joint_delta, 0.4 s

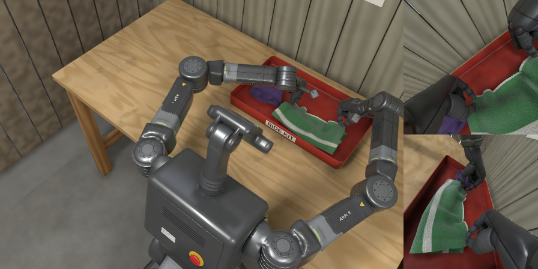R joints 101 23 -72 49 103 -74 -44, 690 -122 862, -1 0 -100, 38 93 0, 0, tips 15 39 123, 17 51 125, 7 44 68, -10 41 61, -21 40 55. L joints 110 21 -93 79 64 -73 64, 670 68 862, 0 0 -100, -100 -4 0, 0, tips 15 -37 124, 21 -58 126, 7 -43 74, -10 -40 66, -21 -39 60. Torso joints 146. Base. Camera -311 -293 1968, 46 38 -80, 64 -77 0

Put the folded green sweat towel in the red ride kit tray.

R477504500509493518494500t500503499i501496499m500500500r500500500l501500501 L485504484505486521514501t500500500i500501500m500500500r500500500l500500500 B500500500
